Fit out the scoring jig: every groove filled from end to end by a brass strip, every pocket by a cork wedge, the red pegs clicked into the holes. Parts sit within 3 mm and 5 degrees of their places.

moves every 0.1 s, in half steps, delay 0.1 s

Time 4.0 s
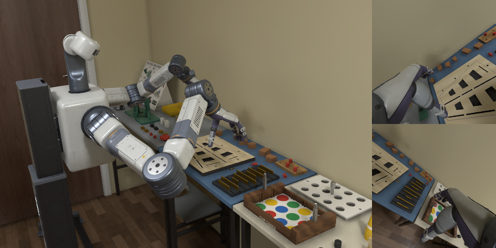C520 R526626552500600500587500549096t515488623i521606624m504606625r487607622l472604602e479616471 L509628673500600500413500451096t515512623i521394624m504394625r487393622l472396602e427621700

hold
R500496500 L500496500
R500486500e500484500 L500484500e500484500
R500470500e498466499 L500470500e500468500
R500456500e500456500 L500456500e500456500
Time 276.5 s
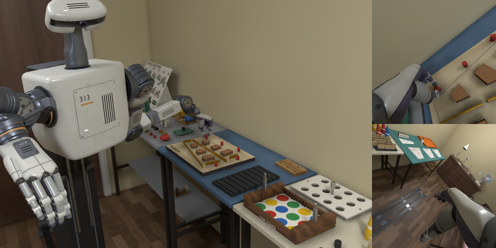C520 R427596407500600500577500436096t515488623i521606624m504606625r487607622l472604602e334586423 L516677696505600502413505451002t515465624i516440626m506455565r490458558l478459553e429640634

L498508499t504472488i505527487
L498514499t506464482i507535481m500500499r499499499
L496518498499500502500l500499499
L494522499m500500498
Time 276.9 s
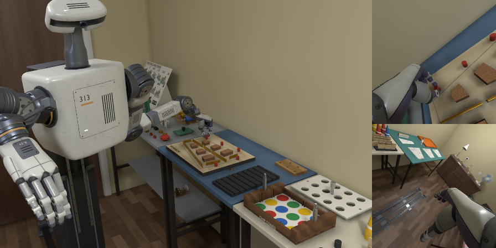C520 R427596407500600500577500436096t515488623i521606624m504606625r487607622l472604602e334586423 L516677696505600502413506451000t515464624i516442625m506455565r490458558l478459553e429640633

L494524499r500499499
L494526499m500500499r500499499l500500499
L494520499
L492518498
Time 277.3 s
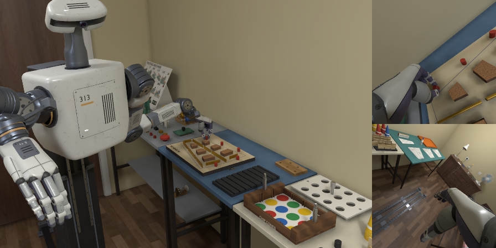C520 R427596407500600500577500436096t515488623i521606624m504606625r487607622l472604602e334586423 L515680696505600502413506451000t515463624i516441625m506455564r490457557l478458552e429641632

Lt504467483
hold
hold
L496514500t504470485i506533483m500500499r500500499e504506493
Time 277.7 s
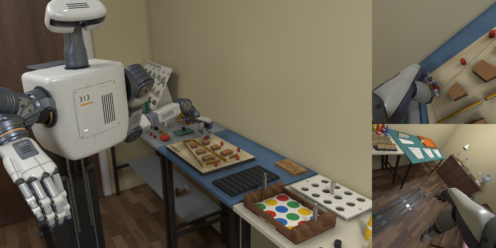C520 R427596407500600500577500436096t515488623i521606624m504606625r487607622l472604602e334586423 L515680696506600502413506451000t515462624i516440626m506455563r490457556l478458551e429641632

L498508499t503478491i505526489
L498506499t502484494i503519492
L498504499t501488496i502515495
L498500499t501491497i502513496
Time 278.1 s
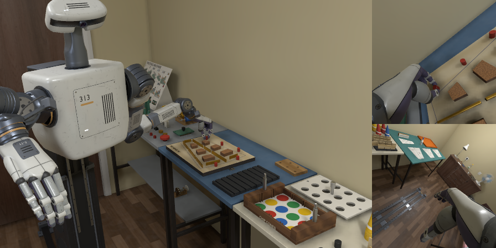C520 R427596407500600500577500436096t515488623i521606624m504606625r487607622l472604602e334586423 L515680696505600502413505451000t515463624i515440626m506455562r490457556l478458551e429642632

L498496499t502493498i502511497
L500496500t501494498i501510497m500500501
L500496500t501496499i501509498r500500501l501500501
Li501508498m500500503r500501502l501501502
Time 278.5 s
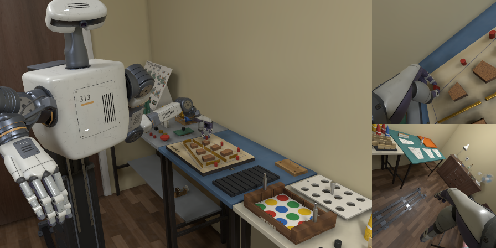C520 R427596408500600500577500436096t515488623i521606624m504606625r487607622l472604602e334586423 L515679696504600501413504451001t515464624i515439626m506455563r490457556l478458551e429641632

Lt501496499i501507498r500501503
Lt501497499i501505498
Lt500499500i500502500m500500499r500500499l500499500
L498496499t500501500i500499500m500500498l500499499
Lt500503500i500497500
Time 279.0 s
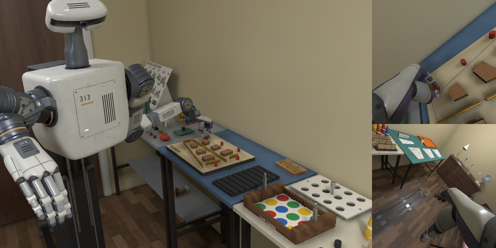C520 R427596408500600500577500436096t515488623i521606624m504606625r487607622l472604602e334586423 L515679696504600501413504451002t515464624i515439626m506455565r490458558l478459553e429641632

Lt500505500i499495500r500499499l500500499
Lt500506500i499496499m500501504r500501502l501502502
Li499498499m500500505r500503504l500501503
Li500501499m500501504r500502506l500501503
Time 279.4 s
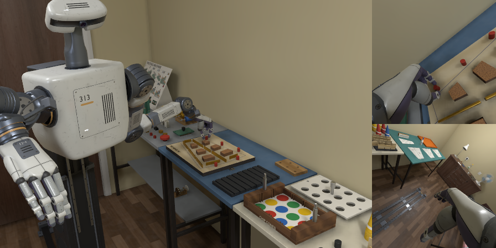C520 R427596407500600500577500436096t515488623i521606624m504606625r487607622l472604602e334586423 L515679696504600501413504451009t515469624i515434626m506456564r490458557l478459552e429641632

L501496498m500500507r500500504
L501478494r500500503l501502503
L503458481r500500502l501502503
L508456445499500502500m500500502r500500502l501501503
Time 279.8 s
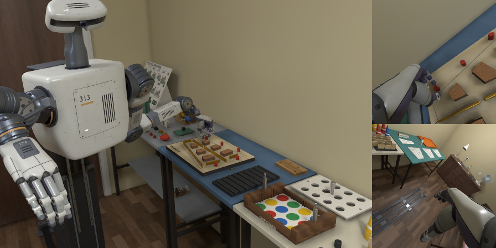C520 R427596407500600500577500436096t515488623i521606624m504606625r487607622l472604602e334586423 L515677695504600502413505451010t515471624i515434625m507457572r490459563l478460555e429641633

L512466408r500500502
L516480388498500504500r500500502l500500501
L517490386l500500501
L517498391498500504500
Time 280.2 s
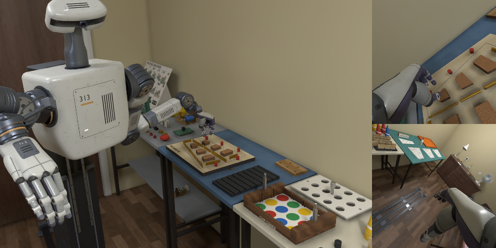C520 R427596408500600500577500436096t515488623i521606624m504606625r487607622l472604602e334586423 L517670682504600501413504451010t515471624i515435625m507457574r490460565l479461558e425643628

L514506396498500504500l500499501
L513512411498500504500
L509518434
L505526462
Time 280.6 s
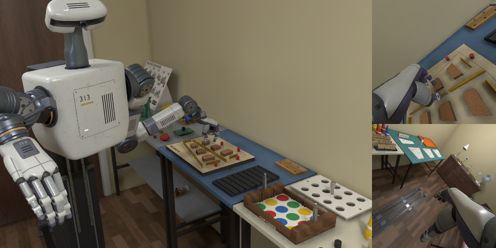C520 R427596407500600500577500436096t515488623i521606624m504606625r487607622l472604602e334586423 L520670657501600501413501451010t515471624i515435625m507457574r490460566l478461559e425648619

L504528484497502501500
L502518496
L500506500
hold
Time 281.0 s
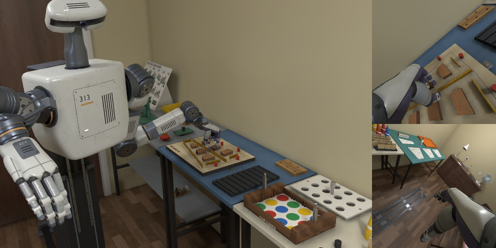C520 R427596407500600500577500436096t515488623i521606624m504606625r487607622l472604602e334586423 L521675651500600500413500451010t515471624i515435625m507457574r490460566l478461559e424650615

hold
L500508500
L500514500
L500518500
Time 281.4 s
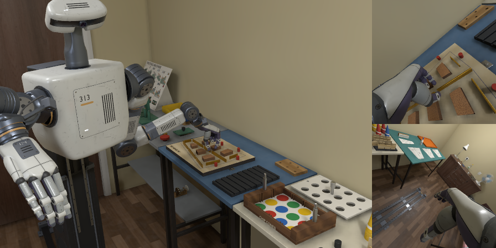C520 R427596407500600500577500436096t515488623i521606624m504606625r487607622l472604602e334586423 L521676651500600500413500451010t515471624i515435625m507457574r490460566l478461559e424650615

L500518500
L500516500
L500512500
hold
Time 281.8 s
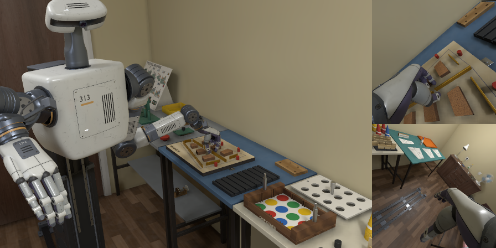C520 R427596407500600500577500436096t515488623i521606624m504606625r487607622l472604602e334586423 L521679651500600500413500451010t515471624i515435625m507457574r490460566l478461559e424651614

L500502500
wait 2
Lt500495500i500505500
hold
Lt500495500i500505500
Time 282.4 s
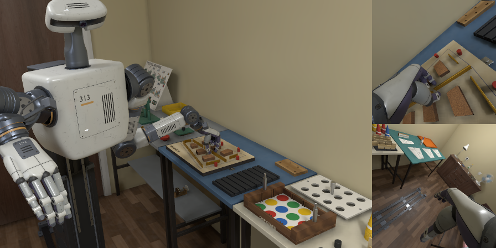C520 R427596407500600500577500436096t515488623i521606624m504606625r487607622l472604602e334586423 L521680651500600500413500451007t515469624i515437626m507457574r490460566l478461559e424651613

Lt500495500i500505500
Lt500496500i500505500
Lt500495500i501505500
Lt500495500i501506500
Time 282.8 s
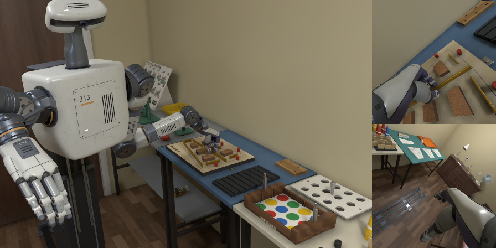C520 R427596407500600500577500436096t515488623i521606624m504606625r487607622l472604602e334586423 L521680651500600500413500451000t515463624i516443626m507457574r490460566l478461559e424651613

Lt500495500i501506500
Lt500499499i500503499
Lt501495498i501506497m500500499r500500499l501500499
Lt501493497i501505497m500500497r500500497l501500497
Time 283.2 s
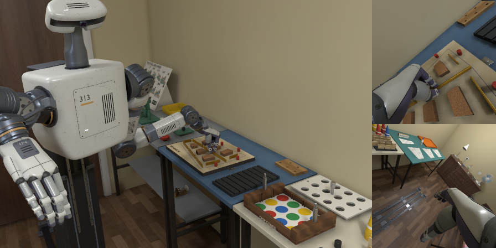C520 R427596407500600500577500436096t515488623i521606624m504606625r487607622l472604602e334586423 L521680651500600500413500451000t515462625i516447626m507457574r490460566l478461559e424651613

Li501503498
Lm500500497r500500497
L500500500i501505498m500500497r500500497l500500498
Lt501495499m500500497l500500498
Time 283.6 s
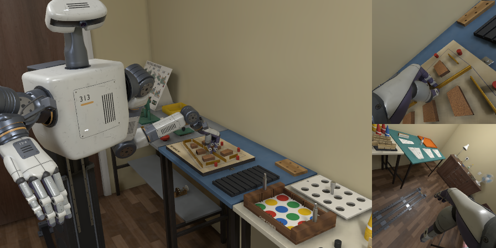C520 R427596407500600500577500436096t515488623i521606624m504606625r487607622l472604602e334586423 L521680651500600500413500451000t515460624i517445626m507457570r490460563l479461557e424651613

hold
Lt500496499m500499498r500499498l500499498
Lt500498499i500503499m500500499r500499499l500499500
L498498499t500500499i500499500m500500501r500500501l500500501
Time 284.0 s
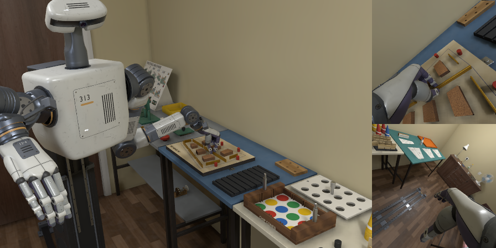C520 R427596407500600500577500436096t515488623i521606624m504606625r487607622l472604602e334586423 L521680651500600500413500451000t515461624i517445626m507456567r490460560l479460554e424651613

Lt500502500i500498500
Lt500504500i500496500
Lt500511500i499489499m500500502r500500501l500500501
Lt500513500i499487500m500500502r500500502l500500502
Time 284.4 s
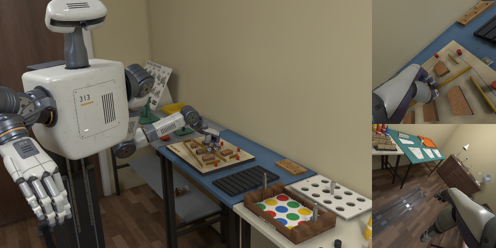C520 R427596407500600500577500436096t515488623i521606624m504606625r487607622l472604602e334586423 L520680651500600500413500451000t515463624i516442626m507456569r490460562l478460555e424651613

Li499490500m500500502
Lm500500502r500500502
Lm500500502r500500502l500500502
Lm500500502r500500502
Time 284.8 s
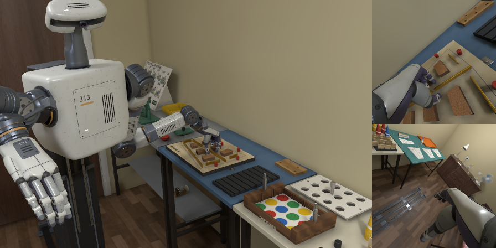C520 R427596407500600500577500436096t515488623i521606624m504606625r487607622l472604602e334586423 L520680651500600500413500451016t515475624i516431625m507456571r490460563l478460557e424651613

Lm500500502
Lr500500501l501500501
L500496500m499500502
L500488500
L500472500
L502454501
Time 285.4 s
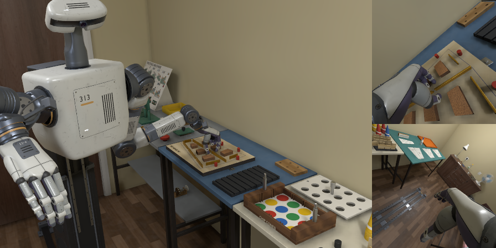C520 R427596407500600500577500436096t515488623i521606624m504606625r487607622l472604602e334586423 L520679651500600500413500451017t515476624i515431625m506457574r490460566l479461559e424651614

L501428503500504500500
L499406506500510500500e513482546
L493402512500520500500
L489416517500530500500
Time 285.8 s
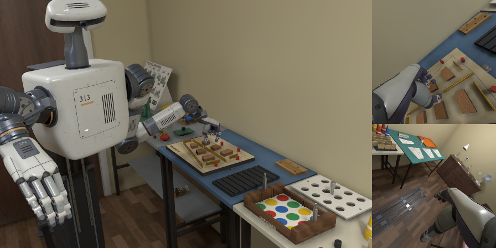C520 R427596407500600500577500436096t515488623i521606624m504606625r487607622l472604602e334586423 L520664652500600500411500454017t515476624i515431625m506457574r490460566l479461559e426648620

L486436522500542500500
L485462526499550502500
L485484526500548500500
L488500521498538499500
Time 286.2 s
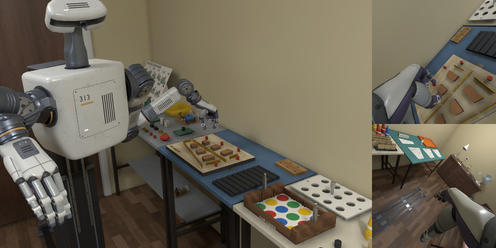C520 R427596407500600500577500436096t515488623i521606624m504606625r487607622l472604602e334586423 L518650656500600500402500482017t515476624i516431625m506457574r490460566l479461559e424639633

L492508514498524499500
hold
L499502502500502500500
hold
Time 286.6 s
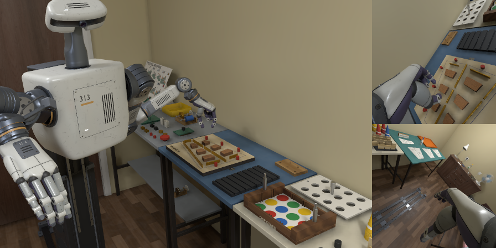C520 R427596407500600500577500436096t515488623i521606624m504606625r487607622l472604602e334586423 L516651659500600500400500501017t515476624i516431625m506457574r490460566l479461559e423636636

hold
hold
hold
hold
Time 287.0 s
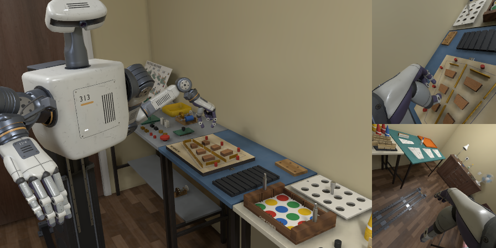C520 R427596407500600500577500436096t515488623i521606624m504606625r487607622l472604602e334586423 L516651659500600500400500501017t515476624i516431625m506457574r490460566l479461559e423636636

hold
hold
hold
hold
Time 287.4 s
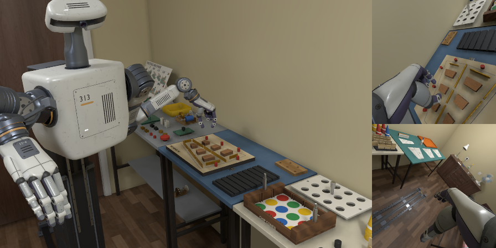C520 R427596407500600500577500436096t515488623i521606624m504606625r487607622l472604602e334586423 L516651659500600500400500501017t515476624i516431625m506457574r490460566l479461559e423636636

done
